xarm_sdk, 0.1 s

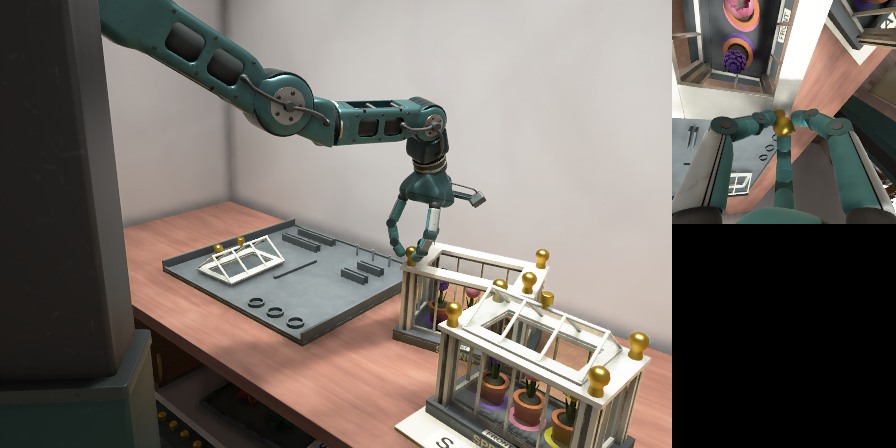R 276 -510 183, -19 22 -96, -62 72 29, 22, tips 0 -20 153, 16 9 153, -17 10 154. Base. Camera -649 -270 573, 94 -10 -34, -10 -100 2
arm.set_servo_cartesian([275.9, -509.8, 183.3, 163.1, -0.1, -139.2])
arm.set_gripper_position(127)
arm.move_thumb(0.0, -20.4, 152.7)
arm.move_index(16.0, 9.2, 153.0)
arm.move_middle(-16.6, 9.6, 153.5)
base.move(0.0, 0.0, 0.0)

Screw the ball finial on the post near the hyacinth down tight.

arm.set_servo_cartesian([275.7, -509.9, 183.5, 163.1, -0.1, -126.2])
arm.set_gripper_position(146)
arm.move_thumb(0.0, -22.5, 152.2)
arm.move_index(18.0, 10.2, 152.4)
arm.move_middle(-17.4, 10.2, 152.4)
